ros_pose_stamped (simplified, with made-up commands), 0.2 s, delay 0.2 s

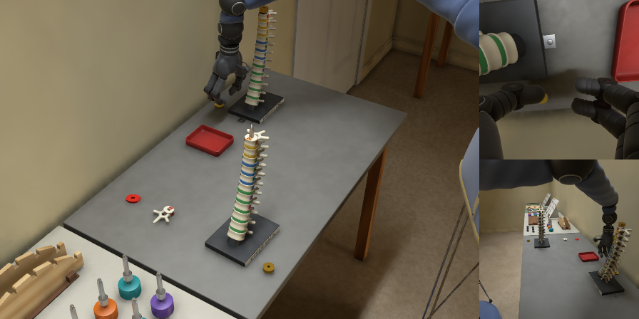R 823 -607 84, 8 -5 -100, 58 82 0, 34, tips 0 -29 159, 15 27 161, -15 27 160. Base. Camera 597 1093 1183, 8 -78 -62, -99 -11 0
pose: {position: {x: 0.8227, y: -0.6065, z: 0.0843}, orientation: {x: 0.302, y: 0.952, z: -0.011, w: 0.044}}
gripper: {position: 0.0341}
thumb: {thumb_x: 0.0000, thumb_y: -0.0292, thumb_z: 0.1588}
index: {index_x: 0.0152, index_y: 0.0274, index_z: 0.1605}
middle: {middle_x: -0.0152, middle_y: 0.0274, middle_z: 0.1600}
base: {forward: 0.0000, left: 0.0000, turn_left: 0.000}

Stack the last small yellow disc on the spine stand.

pose: {position: {x: 0.8485, y: -0.6619, z: 0.0520}, orientation: {x: 0.367, y: 0.929, z: -0.020, w: 0.050}}
gripper: {position: 0.0343}
thumb: {thumb_x: 0.0000, thumb_y: -0.0294, thumb_z: 0.1588}
index: {index_x: 0.0152, index_y: 0.0275, index_z: 0.1605}
middle: {middle_x: -0.0152, middle_y: 0.0275, middle_z: 0.1599}
